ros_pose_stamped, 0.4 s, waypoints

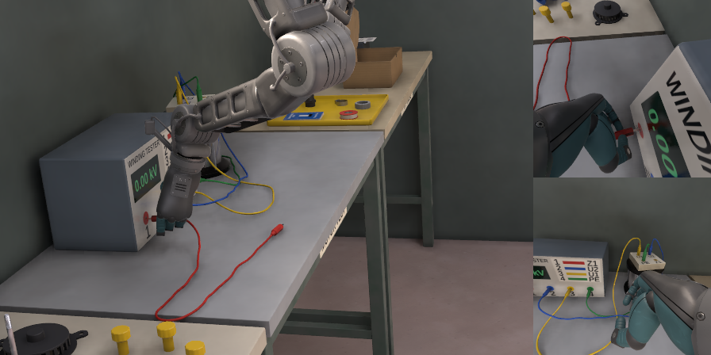R 130 -201 942, 14 46 -88, 95 -30 0, 12, tips 17 28 106, 17 67 108, 6 43 74, -10 40 66. L 259 136 822, 48 -51 -72, 8 -79 61, 2, tips 19 -34 106, 18 -57 108, 7 -45 63, -10 -43 56. Base. Camera -440 1615 1422, 29 -90 -31, -96 -28 -9
right_pose: {position: {x: 0.1301, y: -0.2014, z: 0.9424}, orientation: {x: -0.782, y: -0.573, z: -0.198, w: 0.147}}
right_gripper: {position: 0.0121}
right_thumb: {thumb_x: 0.0173, thumb_y: 0.0278, thumb_z: 0.1065}
right_index: {index_x: 0.0173, index_y: 0.0666, index_z: 0.1075}
right_middle: {middle_x: 0.0062, middle_y: 0.0432, middle_z: 0.0737}
right_ring: {ring_x: -0.0098, ring_y: 0.0401, ring_z: 0.0664}
left_pose: {position: {x: 0.2589, y: 0.1362, z: 0.8215}, orientation: {x: 0.920, y: 0.115, z: 0.221, w: 0.304}}
left_gripper: {position: 0.0016}
left_thumb: {thumb_x: 0.0186, thumb_y: -0.0342, thumb_z: 0.1059}
left_index: {index_x: 0.0185, index_y: -0.0567, index_z: 0.1076}
left_middle: {middle_x: 0.0068, middle_y: -0.0450, middle_z: 0.0629}
left_ring: {ring_x: -0.0100, ring_y: -0.0428, ring_z: 0.0557}
base: {forward: 0.0000, left: 0.0000, turn_left: 0.000}

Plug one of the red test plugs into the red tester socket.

right_pose: {position: {x: 0.1303, y: -0.2013, z: 0.9425}, orientation: {x: -0.783, y: -0.572, z: -0.198, w: 0.147}}
right_gripper: {position: 0.0113}
right_thumb: {thumb_x: 0.0173, thumb_y: 0.0282, thumb_z: 0.1059}
right_index: {index_x: 0.0172, index_y: 0.0663, index_z: 0.1074}
right_middle: {middle_x: 0.0061, middle_y: 0.0437, middle_z: 0.0732}
right_ring: {ring_x: -0.0098, ring_y: 0.0401, ring_z: 0.0665}
left_pose: {position: {x: 0.2640, y: 0.1361, z: 0.8216}, orientation: {x: 0.920, y: 0.115, z: 0.221, w: 0.304}}
left_gripper: {position: 0.0002}
left_thumb: {thumb_x: 0.0187, thumb_y: -0.0385, thumb_z: 0.1038}
left_index: {index_x: 0.0191, index_y: -0.0508, index_z: 0.1041}
left_middle: {middle_x: 0.0068, middle_y: -0.0451, middle_z: 0.0629}
left_ring: {ring_x: -0.0099, ring_y: -0.0417, ring_z: 0.0566}
base: {forward: 0.0000, left: -0.0011, turn_left: 0.000}
